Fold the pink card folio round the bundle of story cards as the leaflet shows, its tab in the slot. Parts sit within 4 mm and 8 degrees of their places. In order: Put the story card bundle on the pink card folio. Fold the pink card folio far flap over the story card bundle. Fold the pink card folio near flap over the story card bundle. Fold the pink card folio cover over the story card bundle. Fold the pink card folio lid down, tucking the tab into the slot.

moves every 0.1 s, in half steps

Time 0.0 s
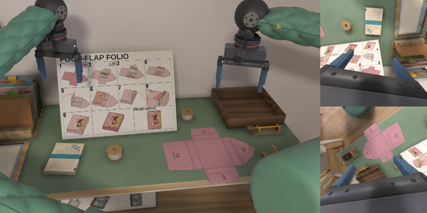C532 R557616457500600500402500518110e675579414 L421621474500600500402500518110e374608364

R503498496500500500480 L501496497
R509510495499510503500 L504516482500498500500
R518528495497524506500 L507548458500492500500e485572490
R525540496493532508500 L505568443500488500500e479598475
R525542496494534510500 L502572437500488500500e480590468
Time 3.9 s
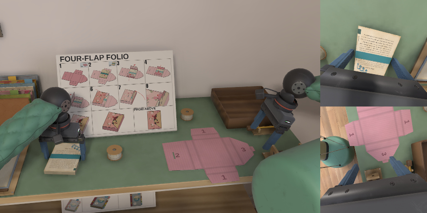C532 R581660455466594501483493598090e713605398 L423681448500600500400500501110e367649337

hold
hold
L502496499500500500480
hold
hold
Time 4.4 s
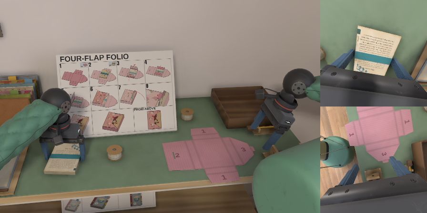C532 R581660455466594501483493598090e713605398 L423682448500600500400500501098e367649337

hold
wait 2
L503492496
L504464498502500499490
L509432500
L538430502500498500500
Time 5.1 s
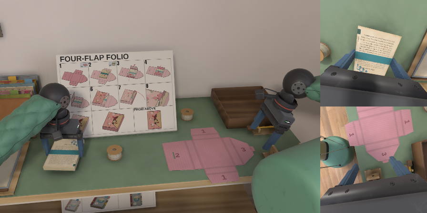C532 R581660455466594501483493598090e713605398 L423675448500600500400500501098e367647338

L570446508
L592470510498496501500
L601490509500496500500
L606496511502496499500
L606498511500496500500
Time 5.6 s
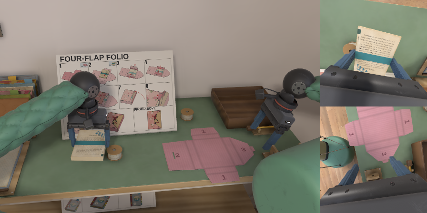C532 R581660455466594500483493598090e713605398 L447669451499600500400499497098e369634354

L603498510500496500500
L606498511501496497500e530434584
L604496512501496497500
L603494510502496499500
L606498511500496500500
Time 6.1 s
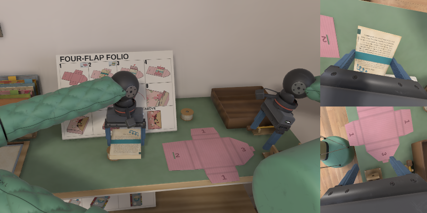C532 R581660455466594501483493598090e713605398 L475669454499600500400499493098e377617376

L604500512500496500500e552434592
L604498512501496497500e560436590
L606496511502496499500e566442592
L606498511502496499500e570452592
L604498512499496498500e575454589
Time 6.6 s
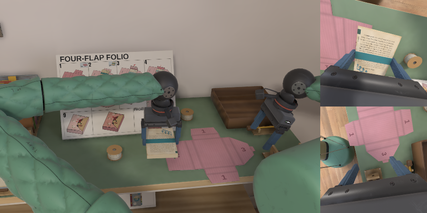C532 R581660455466594501483493598090e712604398 L504670457499600500401499489098e393601399

L604496512499496498500e582456588
L602496513502496499500e583462582
L604498512502496499500e587470580
L601498511502496499500e591474576
L597500511502496499500e590478570
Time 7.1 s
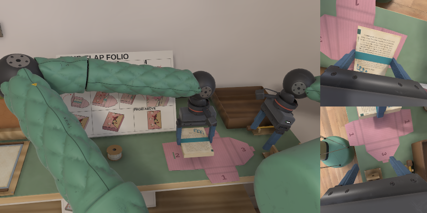C532 R581660455466594500483493598090e712604398 L532670461500600500401500485098e415590420

L592506510e587484564
L562526505500498500500e563502550
L536540503e541516537
L514532501e521518523
L504514498
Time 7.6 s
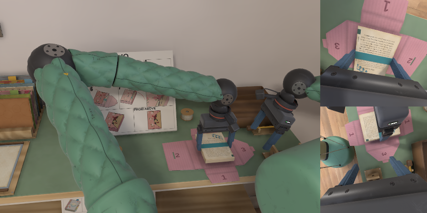C532 R581660455466594501483493598090e712604398 L547678462499600500401499484098e430589431

hold
hold
hold
hold
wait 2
L499498498
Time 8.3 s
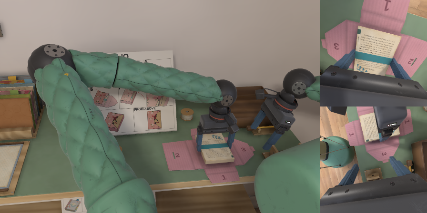C532 R581660455466594501483493598090e712604398 L547678462500600500401500484098e430589431

hold
hold
hold
L499504498
L498512496
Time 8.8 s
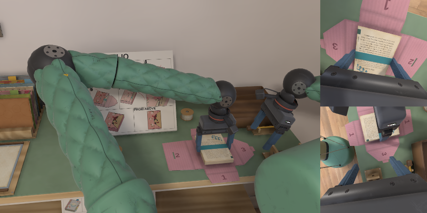C532 R581660455466594501483493598090e712604398 L547680462500600500401499484098e430590431

L498512496
L499506498
L502502499
L502498499
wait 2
L501498497501500502510
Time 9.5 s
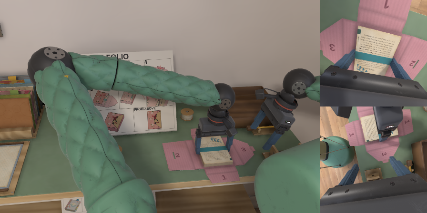C532 R581660455466594501483493598090e712604398 L546681462500600500401500484098e429591431

L501498497501500502509
hold
hold
L502482499
L502454499
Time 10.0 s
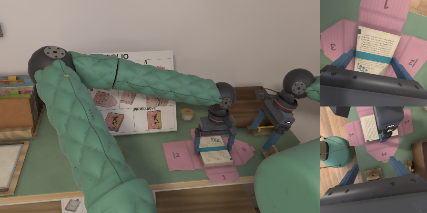C532 R581660455466594501483493598090e712604398 L547679462499600500401499484107e430591431

L501448497e502482495
L500472496
hold
hold
L500498500
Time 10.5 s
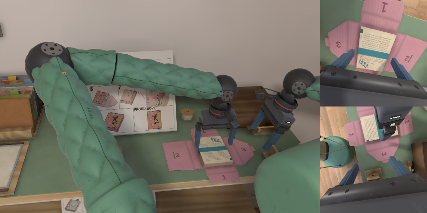C532 R581660455466594501483493598090e712604398 L546674462499600500401499484107e429588429

hold
L499496503500500500460
L491494534500500500460
R495500498 L483492569500500500460
R461520499504500503500 L478492585501498497460e508514511
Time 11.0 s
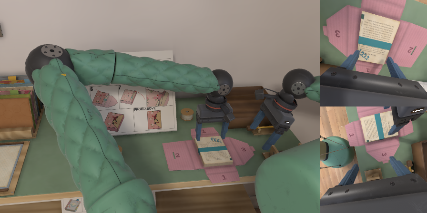C532 R579661455465594501484493598090e712604398 L544673473499600500401499483069e429589430

R421542497508500502500 L477492588502498499460e511510512
R404550495509500500500 L476492586500500500460e516514516
R406552494507500501500 L479498587500500500460e520518521
R432554496505500502500 L482510580503500501461e525522525
R461556496 L487522568503500501500e526526527
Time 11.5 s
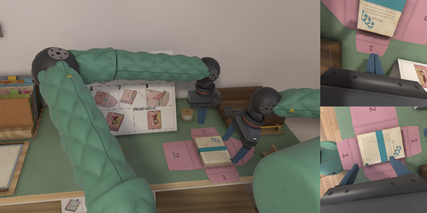C532 R558676455465593506483487598090e697607412 L538675496500600499401500483000e431592433

R484540495504500503500 L494534544e522528524
R497520495 L500542516e518528520
R501508497 L501530502e512520514
R501508497 L501514497
R501510497 L501506497
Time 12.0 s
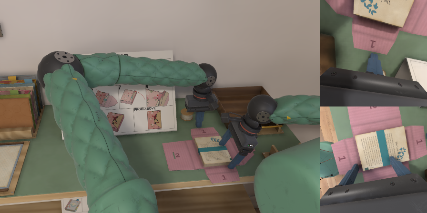C532 R556680455464593508484485598090e695610413 L538683500500600500401500483000e433596435

L502504499
L502504499
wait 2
L503502496
L503498494
L503498489
L504496486
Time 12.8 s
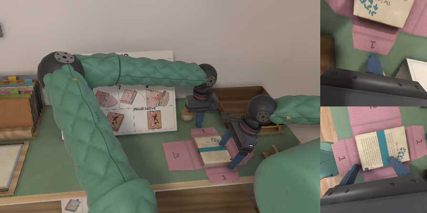C532 R556680455464593508484485598090e695610413 L538683500500600500401500483000e433596435

L504494491
L503492494
L503490494
L503490496
L502494499
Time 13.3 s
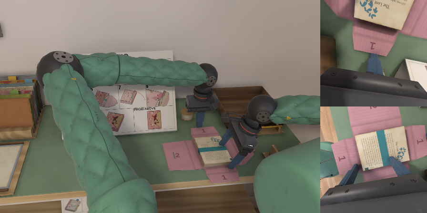C532 R556680455464593508484485598090e695610413 L538682499500600501401500483000e433596435

L502498504
L500502504
L500504500
L502502495
L503498489
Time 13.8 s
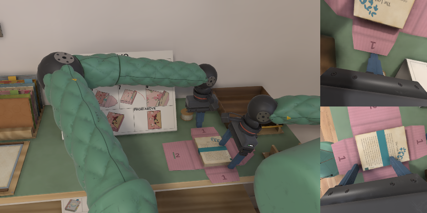C532 R556680455464593508484485598090e695610413 L538683499500600500401500483000e433596435

L502494492
L502492495
L502484495496500500500
L503478494490500499500
L504472491482500496500
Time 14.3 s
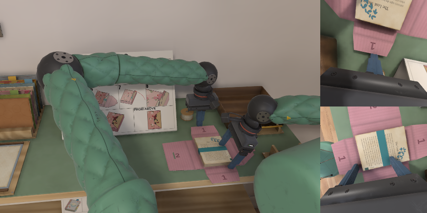C532 R556680455464593508483485598090e695610413 L538680499500600497401500483000e433596435

L504470486475500495500e516506512
L505468479472500495500
L506466474471500493500
L506468469476498486500
L507472467484494479500
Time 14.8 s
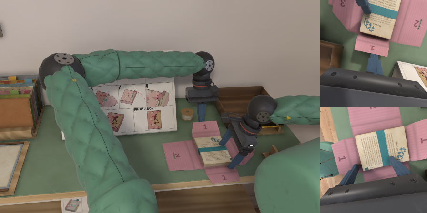C532 R556680455464593508483485598090e695610413 L539672493508596473402503482000e432598436

L507476462491492475500
L508480459498490471500e453528476
L508484452502490470500e443528467
L509488450503490469500e442532463
L509496454504490470500
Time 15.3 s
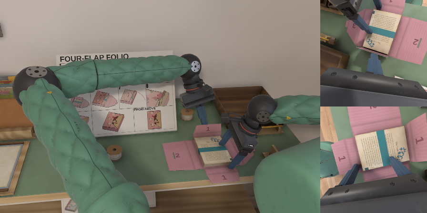C532 R556680455464593508483485598090e695610413 L541668482535590473408528474000e417604427

L509504461505490475500
L506510469501494486500
L505514475
L506518481
L505522484
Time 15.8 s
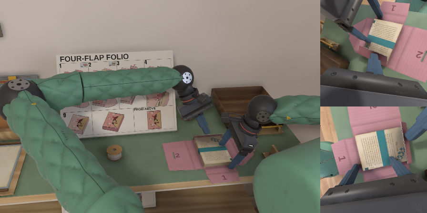C532 R556680455464593508483485598090e695610413 L542671474547585476413540470000e410610421

L503522485
L501518486
L501514490
L503508496
L500502504e509498509
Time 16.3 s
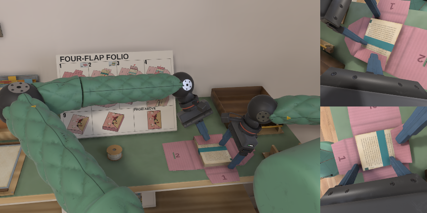C532 R556680455464593508484485598090e695610413 L542676472547585476413540470000e409612421

L499502507
L499504507
L501506502
L502508499
L502510499
hold
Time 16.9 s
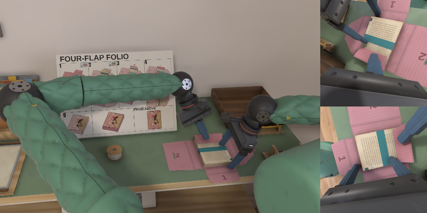C532 R556680455464593508484485598090e695610413 L542676473547585476413540470000e409611422

hold
R500490479509502491500
R500474459518504483500
R492472443522504481500
R486482441521506480500
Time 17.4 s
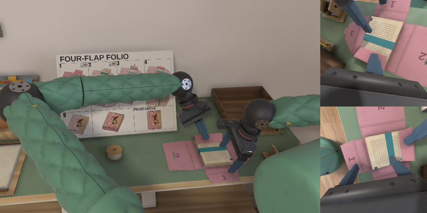C532 R555676446475595521484475596090e691601413 L542676473547585476413540470000e409611421

R483492443520506478500
R482498446518506479500e431444519 L501510497501500502500
R488514461515508481500
R494528481509506484500
R498522501503502489500
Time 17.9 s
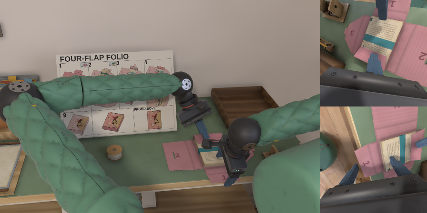C532 R551680437494594534484466592090e675588418 L542676473547585477413540470000e409611422

R498506513
R499488510
R500476504
R499462510
R497456515
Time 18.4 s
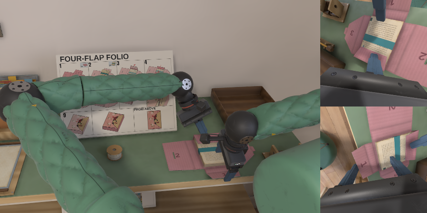C532 R551675440495594533484466593091e674586418 L542676473547585477413540470000e409611421

R497456524502500504500e507486492
R500456534501500506500
R507460542500496516500
R513470545495490525500
R523476551496488530500
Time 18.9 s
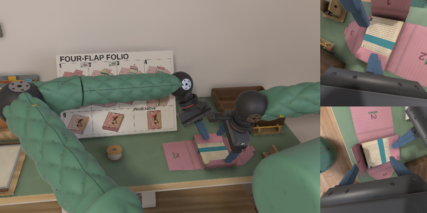C532 R552665450480593531484466593090e683588414 L542676473547585477413540470000e409611422

R527482554495490528500
R526496552491492525500
R520508550486492521500e542566493
R514518542483494511500e515554506
R506522531483498502500e491538516
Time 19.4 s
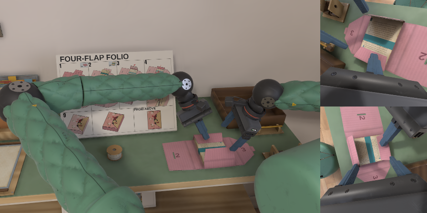C532 R558667464462591517483475595091e696603411 L542676473547585477413540470000e409611421

R499528519480500497500e480532522
R498530513480500497500e476530522
R499532507485500497500
R499530503490500499500
R501518497
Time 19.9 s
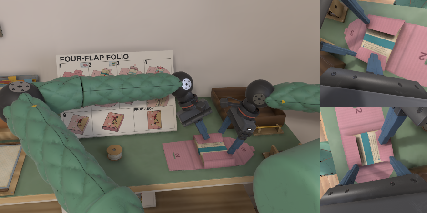C532 R557675467464593504483490598090e692609415 L542676473547585477413540470000e409611421

R502508492
R503502489497502499500
R502504487495502498500
R502508492487500498500
R500512496485500497500
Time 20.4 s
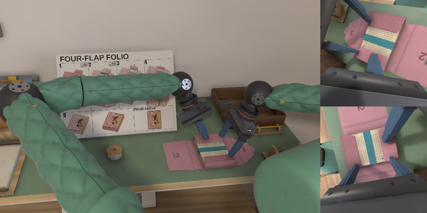C532 R558677465466594497483497599090e692611416 L542676473547585477413540470000e409611421

R499514498490500499500
R499512498
R501512497
hold
hold
L472488495510518510500
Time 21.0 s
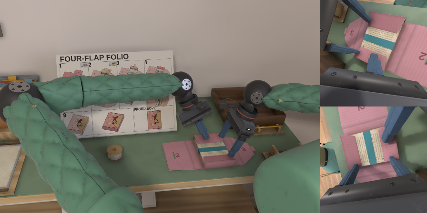C532 R557677465466594495483499599091e691612416 L542676473547585477413540470000e409611421

L442470490523536517500
L432472484526550515500e482486480
L433482477525560512500e482488480
L438492474524562510500
L439494476524562510500
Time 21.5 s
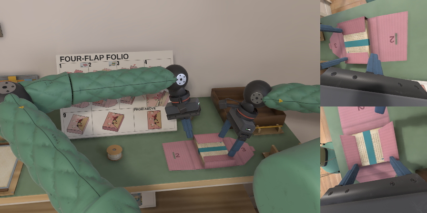C532 R557677465466594495483499599090e691612416 L525672469527594480408531522000e403609414

L440494478524562510500
L438494479525564509500e475502470
L438494479524564510500
L441494480524564510500
L445502482522564511500
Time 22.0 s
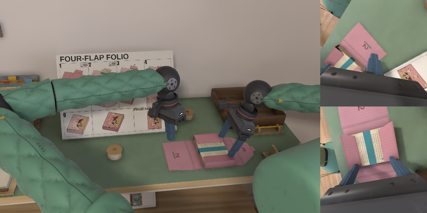C532 R557677465466594495483499599090e691612416 L508671464511599492436513576000e394611404

L453516485519564510500
L468538492513564511500e491514491
L483554498508558511500e505512509
L495544498504536507500
L499522498501512502500
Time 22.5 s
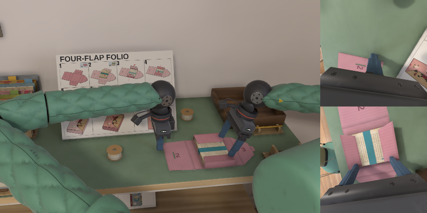C532 R557677465466594495483499599090e691612416 L500681462500600500482500598000e391615401

L501508497
L501504497
L502502499
hold
hold
L506498499
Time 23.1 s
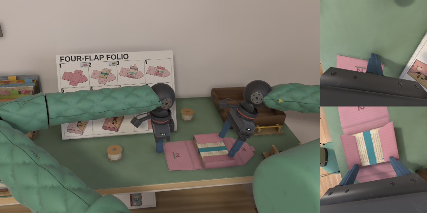C532 R557677465466594495483499599090e691612416 L500683462500600500483500599000e391615401

L509498500
L512498501
L512496501
L508494498
L506492499500500500500
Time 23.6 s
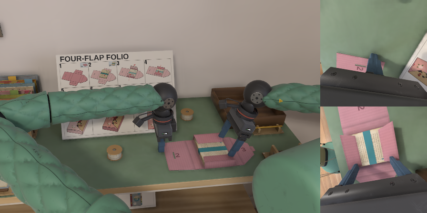C532 R557677465466594495483499599090e691612416 L502682462500600500483500599000e392615402

L506490499
L505490497
L501494497
L496498497
L496504497
